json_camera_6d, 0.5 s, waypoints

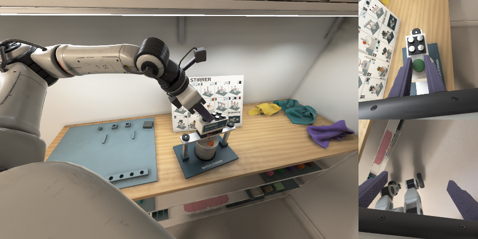R 393 172 152, 0 77 64, 53 55 -65, 128. L 99 -14 426, 59 44 67, 35 61 -71, 25. Base. Head 33 40. Camera 1358, 0 -77 -64
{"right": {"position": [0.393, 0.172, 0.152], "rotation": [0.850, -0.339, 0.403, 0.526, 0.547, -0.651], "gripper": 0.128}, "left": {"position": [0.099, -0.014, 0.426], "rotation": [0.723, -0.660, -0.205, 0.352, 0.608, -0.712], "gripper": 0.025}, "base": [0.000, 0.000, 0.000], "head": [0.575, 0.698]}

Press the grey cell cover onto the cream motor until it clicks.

{"right": {"position": [0.393, 0.172, 0.152], "rotation": [0.850, -0.339, 0.403, 0.526, 0.547, -0.651], "gripper": 0.128}, "left": {"position": [0.098, -0.013, 0.426], "rotation": [0.725, -0.659, -0.203, 0.351, 0.606, -0.713], "gripper": 0.062}, "base": [0.000, 0.000, 0.000], "head": [0.575, 0.698]}
